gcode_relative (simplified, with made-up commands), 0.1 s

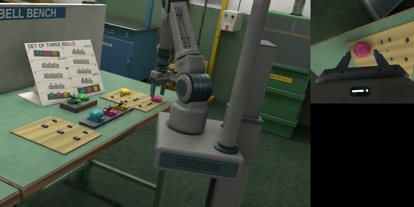R 181 -456 39, 0 0 -100, 62 79 0, 71. Base. Camera 226 1330 595, -2 -95 -32, -99 -3 15

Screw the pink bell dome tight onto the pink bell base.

G91 G1 X0.0 Y-0.1 Z-5.7
